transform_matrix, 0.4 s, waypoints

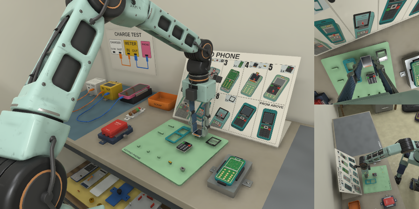R 385 -445 46, 0 0 -100, -86 -51 0, 34. Camera -275 -157 493, 88 -19 -43, -26 -96 -9
matrix: 0.506 -0.862 -0.001 0.385 -0.862 -0.506 0.005 -0.445 -0.005 -0.001 -1.000 0.046; gripper: 0.034

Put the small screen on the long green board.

matrix: 0.537 -0.843 -0.001 0.320 -0.843 -0.537 0.002 -0.453 -0.003 0.000 -1.000 0.079; gripper: 0.031
